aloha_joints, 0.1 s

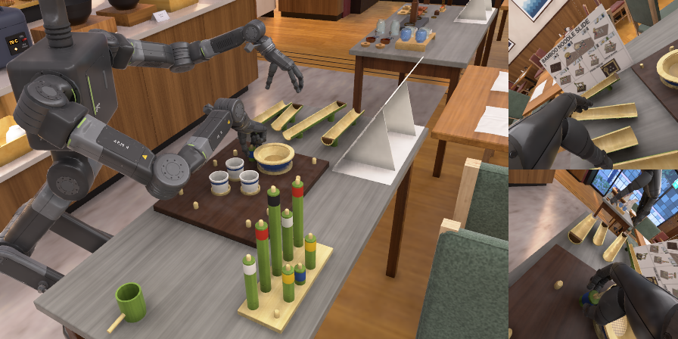R joints 56 6 -65 83 43 -64 9, 491 122 58, 2 1 -100, 56 83 2, 26, tips 15 26 124, 24 67 125, 6 67 126, -10 40 60, -22 40 54. L joints 60 47 -35 77 64 -74 -7, 610 354 174, 0 0 -100, -93 36 0, 96, tips 15 12 123, 21 -106 124, 4 -106 125, -13 -107 122, -28 -104 102. Torso joints 256. Base. Camera 566 -1156 801, -5 84 -54, 100 1 -6
[1.042, 0.815, -0.606, 1.347, 1.117, -1.283, -0.124, 1.00, 0.015, 0.012, 0.123, 0.021, -0.106, 0.124, 0.004, -0.106, 0.125, -0.013, -0.107, 0.122, -0.028, -0.104, 0.102, 0.986, 0.102, -1.126, 1.453, 0.751, -1.123, 0.157, 0.27, 0.015, 0.026, 0.124, 0.024, 0.067, 0.125, 0.006, 0.067, 0.126, -0.010, 0.040, 0.060, -0.022, 0.040, 0.054, 0.256, 0.000, 0.000, 0.000]

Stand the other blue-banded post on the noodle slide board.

[1.042, 0.815, -0.606, 1.347, 1.117, -1.283, -0.124, 1.00, 0.015, 0.012, 0.123, 0.021, -0.106, 0.124, 0.004, -0.106, 0.125, -0.013, -0.107, 0.122, -0.028, -0.104, 0.102, 1.010, 0.102, -1.112, 1.475, 0.767, -1.160, 0.166, 0.37, 0.015, 0.021, 0.124, 0.023, 0.073, 0.125, 0.006, 0.073, 0.125, -0.010, 0.040, 0.063, -0.022, 0.040, 0.057, 0.256, 0.000, 0.000, 0.000]
